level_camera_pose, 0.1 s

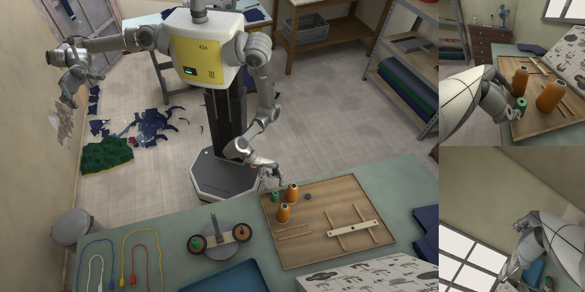R -469 498 654, 82 -8 -57, -57 5 -82, 104, tips 9 -10 133, 25 112 135, 7 113 135, -11 113 131. L 144 1027 567, 18 73 -66, -97 0 -26, 29, tips 13 -19 134, 17 -82 136, 7 -47 80, -11 -43 71. Base. Camera 1104, -7 79 61, 100 9 0
R383624413582492443443505418104t500500500i500500500m500500500r500500500 L536757392518573434403500474029t500500500i500500500m500500500r500500500 B500500500

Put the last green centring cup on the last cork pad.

L537761388517573434403500475029r499500499
